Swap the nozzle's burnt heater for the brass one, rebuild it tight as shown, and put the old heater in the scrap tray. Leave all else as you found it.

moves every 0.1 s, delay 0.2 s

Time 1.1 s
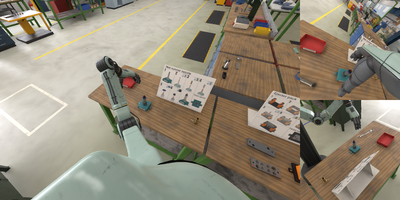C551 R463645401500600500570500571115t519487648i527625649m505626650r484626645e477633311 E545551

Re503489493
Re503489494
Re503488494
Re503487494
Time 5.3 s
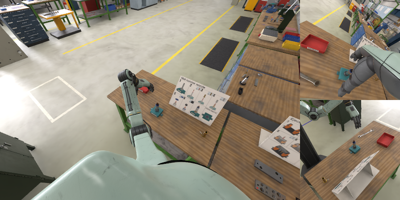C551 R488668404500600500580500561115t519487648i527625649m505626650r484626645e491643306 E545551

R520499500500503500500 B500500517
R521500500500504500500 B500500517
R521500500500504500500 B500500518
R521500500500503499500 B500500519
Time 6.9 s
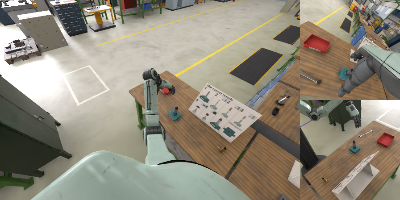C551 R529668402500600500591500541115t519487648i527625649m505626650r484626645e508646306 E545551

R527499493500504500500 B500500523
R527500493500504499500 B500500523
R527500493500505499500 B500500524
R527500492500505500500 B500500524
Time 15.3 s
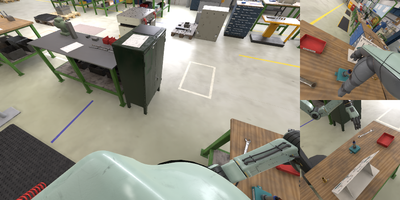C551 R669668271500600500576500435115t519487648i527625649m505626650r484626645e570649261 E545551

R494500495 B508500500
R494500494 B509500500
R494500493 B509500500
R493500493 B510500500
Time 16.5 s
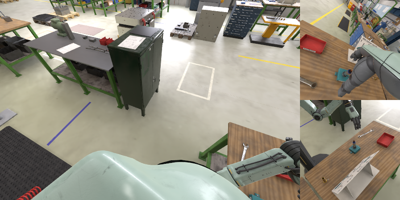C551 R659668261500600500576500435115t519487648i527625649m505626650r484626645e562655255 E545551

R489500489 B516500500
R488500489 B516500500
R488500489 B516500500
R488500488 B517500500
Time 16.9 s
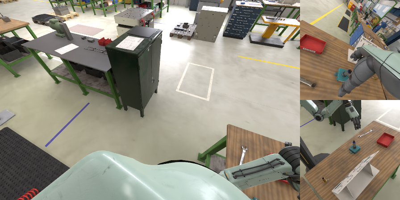C551 R654668256500600500576500435115t519487648i527625649m505626650r484626645e558658253 E545551

R488500488 B517500500
R489501489 B517500500
R489500489 B517500500
R488500488 B517500499
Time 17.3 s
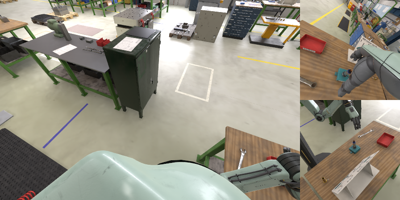C551 R649668250500600500576500435115t519487648i527625649m505626650r484626645e554660250 E545551

R488500488 B516500499
R488500488 B516500500
R488500488 B516500500
R489500489 B516500500
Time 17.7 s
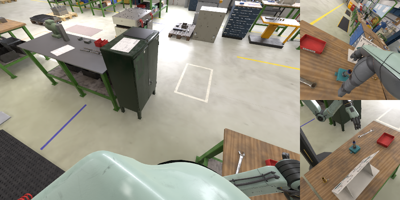C551 R644668245500600500576500435115t519487648i527625649m505626650r484626645e550662247 E545551

R489500490 B516500500
R489500489 B515500500
R490500489 B515500500
R490500490 B514500500
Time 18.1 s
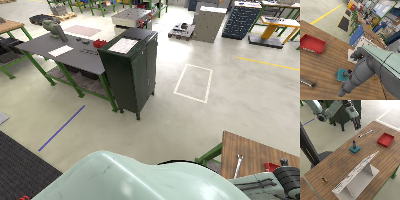C551 R639668241500600500576500435115t519487648i527625649m505626650r484626645e546664246 E545551

R491500491 B514500500
R491500491 B513500500
R491500491 B512500500
R491500492 B511500500
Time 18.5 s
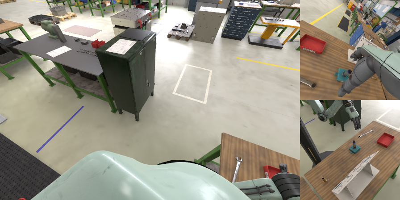C551 R634668236500600500576500435115t519487648i527625649m505626650r484626645e542665244 E545551

R492499492 B511500500
R493500493 B510500500
R494501494 B509500500
R494500495 B508500500
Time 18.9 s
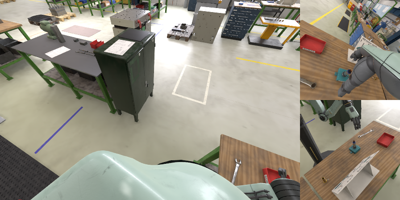C551 R631668232500600500576500435115t519487648i527625649m505626650r484626645e539666242 E545551

R495499495 B507500500
R495500495 B507500500
R496500496 B506500500
R497500497 B504500500
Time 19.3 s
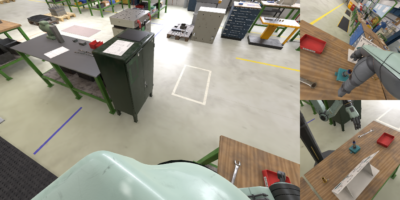C551 R628668230500600500576500435115t519487648i527625649m505626650r484626645e537667242 E545551

R498500498 B503500500
R498500498
B501500500
R499500499
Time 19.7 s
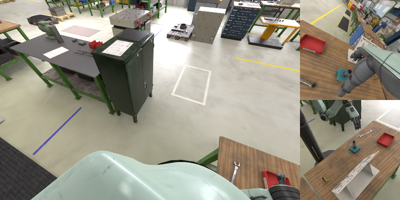C551 R627668228500600500576500435115t519487648i527625649m505626650r484626645e536667241 E545551

hold
hold
hold
E491500
E471500
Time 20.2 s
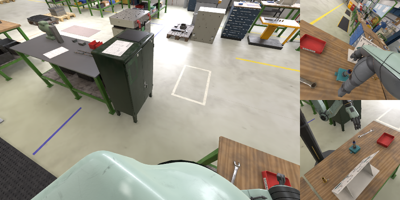C551 R627668228500600500576500435115t519487648i527625649m505626650r484626645e536667241 E545551

E444501
E415501
E389501
E366501
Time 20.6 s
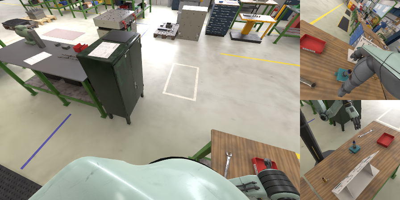C551 R626668247500600500585500447115t519487648i527625649m505626650r484626645e534667246 E536551

E349502
E338502
E334502
E337502
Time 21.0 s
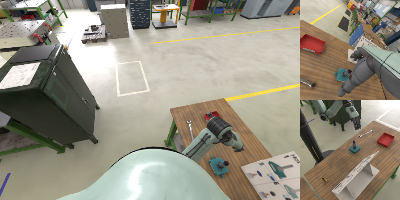C551 R596668313500600500600500503115t519487648i527625649m505626650r484626645e520667261 E502551

E346502
E362502
E384501
E410501
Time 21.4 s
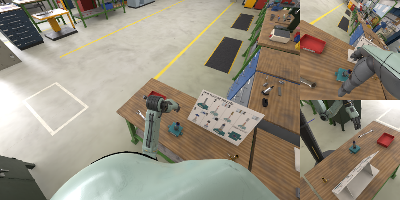C552 R520668354500600500574500568115t519487648i527625649m505626650r484626645e496667266 E462552

E440500
hold
hold
hold
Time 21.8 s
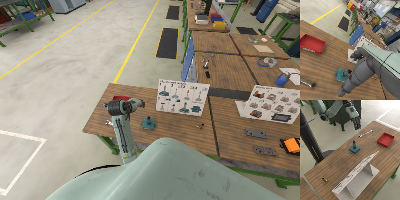C552 R475668352500600500545500589115t519487648i527625649m505626650r484626645e484667261 E441552

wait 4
Rm500499500
Ri498500500m500486501r500492501
Ri495500500m501449485r500462497
Ri493500499m502432456r502428468
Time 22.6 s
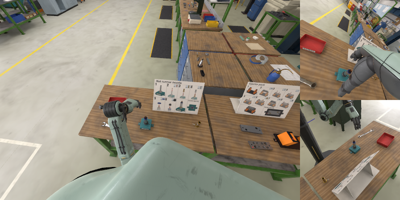C552 R469668351500600500540500591115t519487648i527625649m505625650r484626645e483667260 E438552

Rm502448447r502437444
Rm502479461r504466441
Rm501495484
Rm500498492
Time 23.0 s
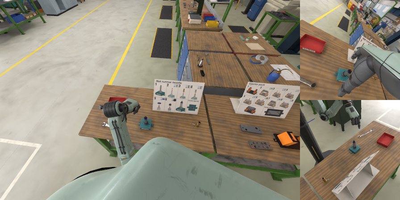C552 R469668351500600500540500591083t519487647i520625648m507554603r486551602e483667260 E438552

Rm500500495r500500497
R501501500500501500500t500501501i500492502
R508504503500507500500t500505501i500488502r500500499
R517508507500514500500t500508501i500487501
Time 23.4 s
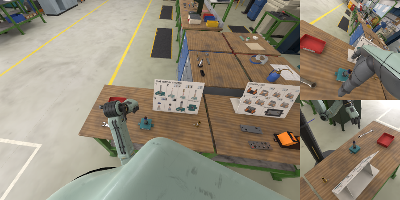C552 R469668351500600500541500591082t520487647i520625648m508552590r487548580e483667260 E438552

R525513511500522500500t500511501i500489500
R532517514500528500500t500510501i500490500
R534519515500530500500t500507499i500490496
R533517514500529499500t500505499i500489491
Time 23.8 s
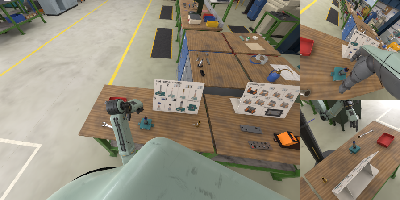C552 R478673355500600500563500578064t520498650i520608650m508552590r487548580e483667262 E438552

R525513510500523499500t500507500i501490486
R516508507501515499500t500509499i502491485
R509504503501508499500t500510494i502491490
R503501501500503500500t500510488i501491495
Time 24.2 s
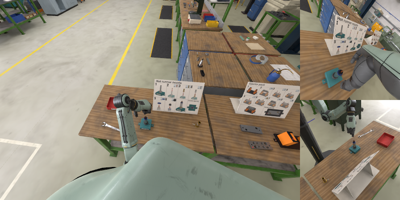C552 R490679360499600500586501550050t520504649i520595641m508553590r487548580e484665269 E438552

R500500500500501500500t501509484i501492499
R500500500t502509485
Rt502510491
Rt501510496
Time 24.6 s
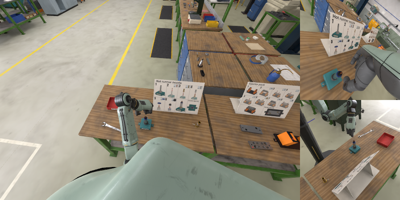C552 R492680361500600500590500543028t521520635i523582631m508552590r487548580e484664270 E438552

Rt499500502i500497499m500500499
Rt500504500i502490496m500500497r500500497
Rt500501499i500501500m500500499r499500500
Rt501504498i500502501m500500501r500500501
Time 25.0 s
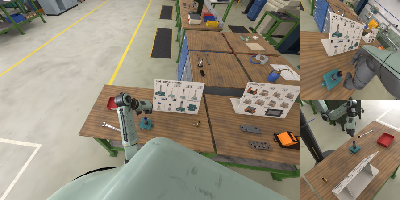C552 R492680361500600500590500543019t522527630i523579630m508552589r487548580e484664270 E438552

R500502500500501500500t501502499i499505502
R501510500500506500500t500502500
R503521500500512500500
R504530500500518500500
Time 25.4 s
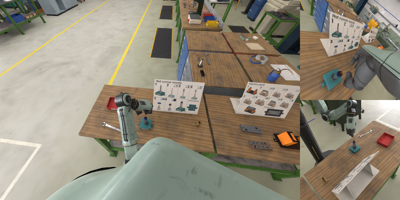C552 R492681361500600500591500542015t522531628i523580630m508552589r487548580e484664270 E438552

R503535500500521500500
R502535500500519500500
R500531500500515500500
R499523500500511500500
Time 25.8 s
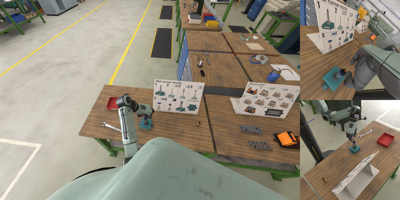C552 R494695361500600500599500515015t522532629i523580630m508552590r487548580e483664272 E438552

R499516499500508500500t500502500i500498500
R500508499t500505500i500495500
R500502500500501500500
Ri500495500
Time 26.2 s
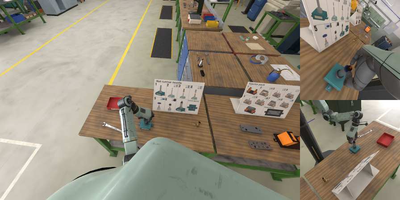C552 R493705360500600500600500499013t522533629i523579630m508552590r487548580e483663274 E438552

Rt500502500i500495500
Ri501495500
Rt500502500i500499500
Rt501506497i502493496m500500498r500500498
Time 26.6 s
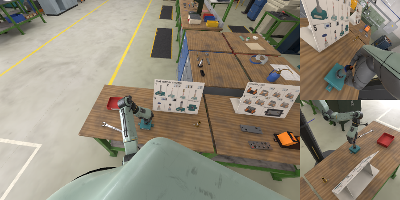C552 R493705361500600500600500499006t522537629i524573631m508552590r487548580e482663274 E438552

Rt502514492i503485491m500500496r500500496
Rt503521488i504479487
Rm500500496r500500496
Rt503522488i504478487m500500496r500500497
Rm500500496r500500497
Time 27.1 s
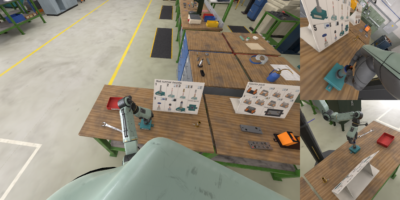C552 R493705361500600500600500499004t522539628i525572630m508553586r487548576e483663274 E438552

Rm500500496r500500497
R500500500m500500496r500501497
R500500500500499500500
R500500500500494500500m500500497r500501497
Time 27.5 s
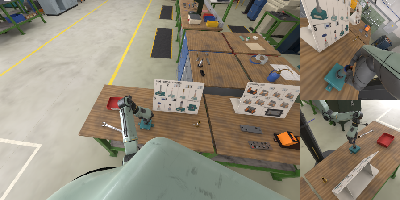C552 R493705361500600500600500499004t522539629i525571631m508553581r487549572e482663274 E438552

R501500500500489500500
R501500500500487500500m500501498r500501498
R501500501500484500500
R501501501500474500500m500501499r499502499
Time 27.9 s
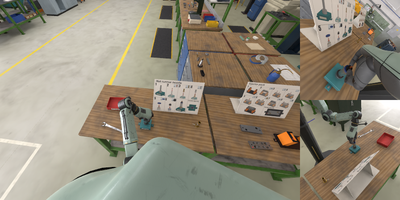C552 R494705361500600500599500510004t522539629i524571631m508553577r487550569e483664272 E438552

R501501502500463500500
R501501502501460500500
R501501502501462500500
R501501502500464500500
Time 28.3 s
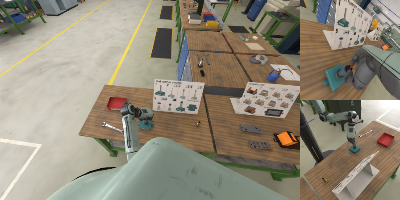C552 R494705361500600499589501546004t522539629i524571631m508554576r486552568e486667262 E438552

R500501502501466500500
R500501502501468500500
R500501502500470500500
R499501502500470500500
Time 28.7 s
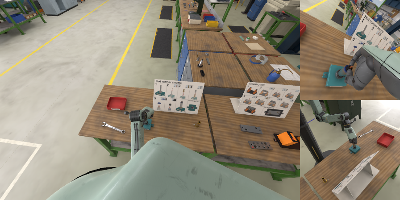C552 R494705362500600500545500589004t522539629i524571631m508554576r486552568e490669251 E438552

R499501502500470500500
R499501502500470500500
R499501502500470500500
R498501502500469500500
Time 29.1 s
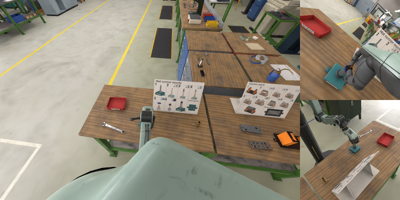C552 R494704362500600500500500600004t522539629i524571631m508554576r486552568e492669249 E438552

R498501501500467500500
R498501501500466501500
R498501501499464500500
R497501501499461500500
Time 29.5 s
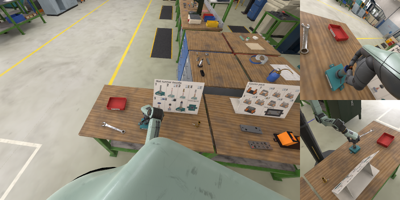C552 R494704363500600500452500588004t522539629i524571631m508554576r486552568e495668256 E438552

R497502501499459500500
R497502500499457500500
R497502499499455500500
R497502499499455500500t504522488i504479487
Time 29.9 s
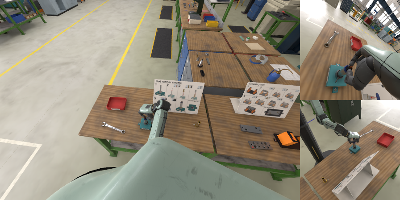C552 R493704363500600500414500552004t522539629i525571631m508554576r486552568e500664271 E438552

R497501499499467500500t502511495i502489495
R498501499499485500500t499500500i500499500
R499502499499496500500t500499500i500501500
hold
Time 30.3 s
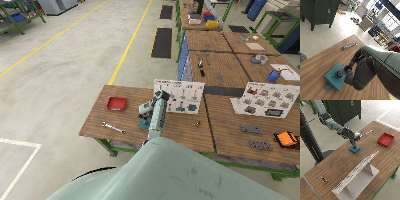C552 R493704363500600500401500490005t523538629i525571631m508554576r486552568e503656287 E438552

R500501500500511499500t500499500i500501500
R501501500500530499500t500498500i500502500
R501501499500541500500t500494500i499506500m500500501r500499501
R502500498500544500500t500492500i498509499m500499506r500498505
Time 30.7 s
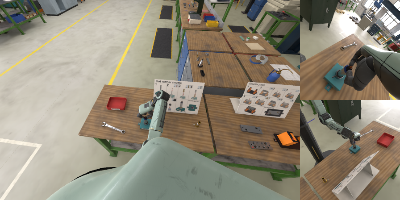C552 R493705363500600500400500501007t522537629i525572631m508554576r486552568e503656287 E438552

R502500498500544500500t500494500i499506500m500500507r500499506
R502501499500542500500t500499500m500500507r501499506
R502501500500540499500t500503500m500500507r501499506
R502500499501539499500m500499506r500499505
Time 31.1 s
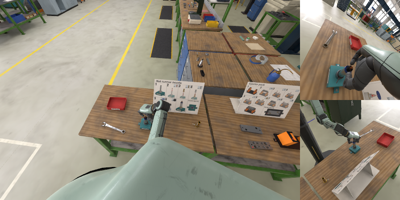C552 R494705363500600499422500562019t522529629i523581631m508553582r486550573e500664270 E438552

R501500498501537499500r500499504
R501500498501534499500m500500502
R501499499501533499500m500500501
R501499499501532500500
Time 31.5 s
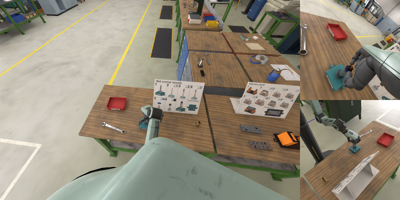C552 R494705363500600499467501595015t522532629i523581631m508552589r486549579e495668255 E438552

R500500499501531500500
R500500498500532499500
R500499498500532499500
R500499499500531499500
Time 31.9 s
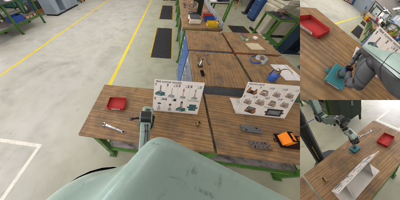C552 R494705362499600499516501599015t522532629i523581631m508553589r487549579e492669249 E438552

R500500499500532499500
R500500499500534499500
R499500499500536499500t500502500i500497500
R499499499500538499500t500505500i500495500
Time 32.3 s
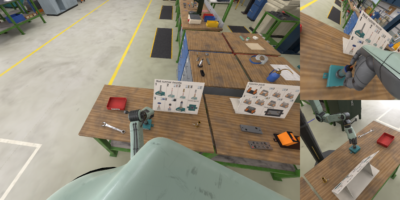C552 R494705361499600500561501579015t522532629i523581631m508553589r487549579e490669251 E438552

R499499499499539500500i500495500
R498500500499542500500i500494500
R498499500499540499500t501497500i501494500
R499499500499525499500i501494500
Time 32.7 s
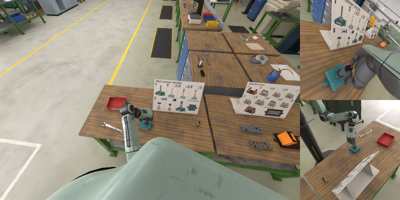C552 R494705361499600501595501532009t522536629i523576631m508553589r487549579e486667262 E438552

R500499500t501502499i501496498
Rt501513495i502489493m500500497r500500497
Rt502521491i504482488m500500496r500500496
R499499500500497500500t502519490i504482488
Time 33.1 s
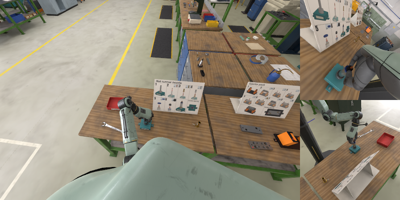C552 R494705361500600500600500502007t523536628i524571631m508552589r487549579e483663273 E438552

R500500500500482500500t501516493i503483491m500500496r500500497
R501500501500465500500t501513495i503486493m500500496r500500497
R501500502500459500500t500510496i500488494m500500496r500500497
R501500502500459500500t502508496i495490494m500500496r500501497
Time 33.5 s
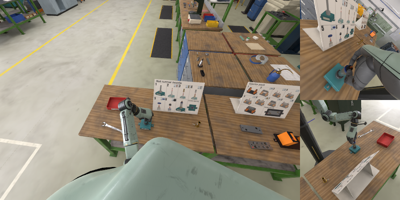C552 R494705360500600500598500521003t522539628i530570631m508553584r487549575e484664270 E438552

R501500501500461500500t502507497i499490495m500500496r500501497
R501500500501463500500t501507497i501492496r500501497
R500500500501465501500m500501497r500501497
R500500501501467501500t500507497
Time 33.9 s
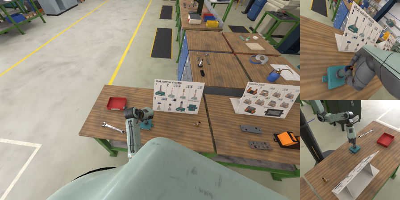C552 R494705361500600499568501574005t523538628i524571631m508553579r487550571e488668255 E438552

R500500501501469500500m500501498r500501498
R500500501501469500500t501506498r500501499
R500500501500469500500
R500500501500469500500
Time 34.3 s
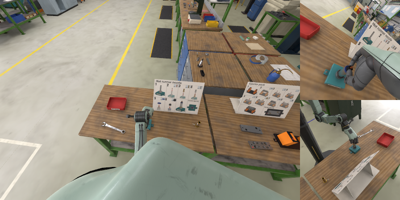C552 R494705362500600499524500597005t523538628i524571631m508554576r487551568e491669249 E438552

R499500501501469501500
R499500501500469501500i501493496
R499500501500468500500
R499500501500466500500
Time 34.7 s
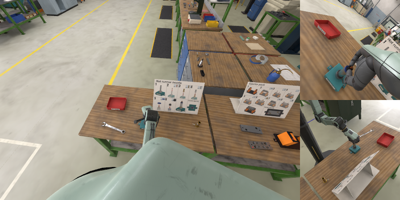C552 R494705363500600500476500597005t523538628i524571631m508554576r487551567e493669251 E438552

R499500501500464500500
R499500501500461500500
R498500500499459500500
R498500500499458500500
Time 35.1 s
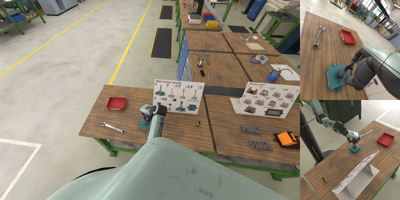C552 R494705363501600500429500571005t523538628i524571631m508554576r487551567e497667262 E438552

R498500500499458500500
R498500500499457500500
R498500500500465501500t500504498i501496498
R499500500500483500500t500501500i500499500
